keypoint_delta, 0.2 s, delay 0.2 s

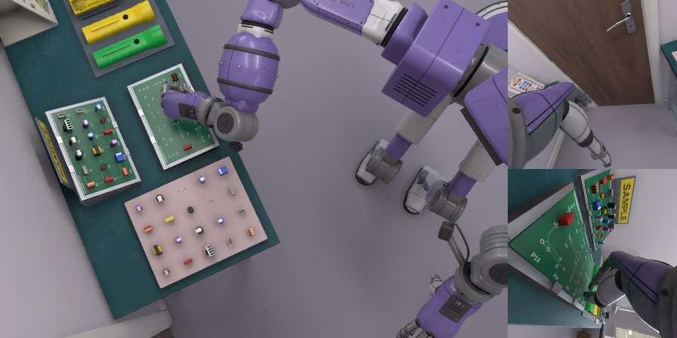R -148 1223 443, -16 62 77, -98 -5 -17, 0, tips 15 36 124, 16 57 125, 6 43 73, -10 40 65. L 311 1028 -33, 0 100 0, 53 0 85, 96, tips 15 12 123, 21 -106 124, 4 -106 125, -13 -107 122. Base. Camera 2048, 2 98 21, 100 -2 0

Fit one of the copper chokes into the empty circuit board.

R496459539509547450492547444t500494500i499506500m500500501r500500500 L500500500 B500500500
